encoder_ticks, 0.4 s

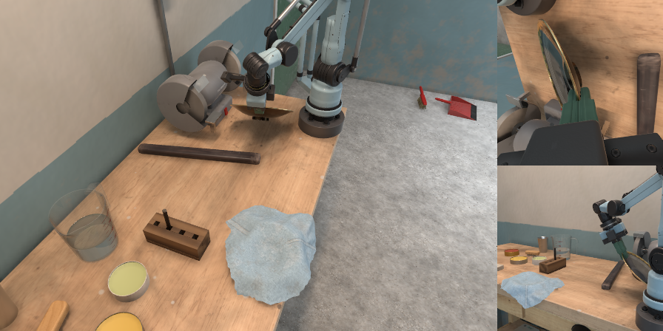R joints -20 2 118 -19 112 -131, 255 27 155, -25 -41 -88, 47 74 -48, 4. Camera 616 798 713, -28 -67 -68, -92 39 -1
1817,2067,3389,1837,3322,560,4

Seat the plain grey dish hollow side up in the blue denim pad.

1824,2130,3267,1964,3309,767,1
